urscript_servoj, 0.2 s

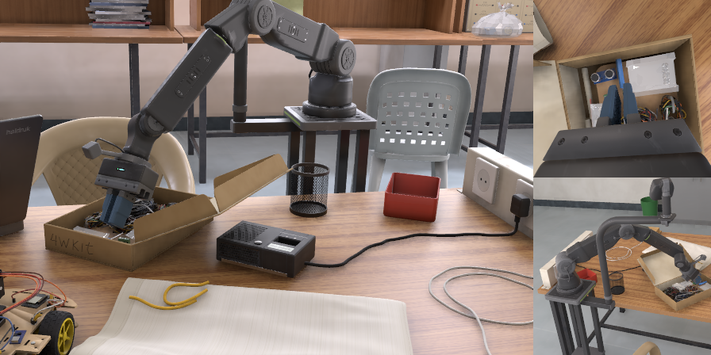R joints 53 66 64 28 18 141, 384 -529 806, 45 -35 -82, -62 -79 0, 8. Camera 1523 -513 1249, -93 22 -31, 22 98 3
servoj([0.9181, 1.1435, 1.1244, 0.4896, 0.3130, 2.4668])
rq_move(232)

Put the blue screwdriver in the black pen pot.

servoj([0.9168, 1.1872, 1.0838, 0.4951, 0.3074, 2.4618])
rq_move(230)
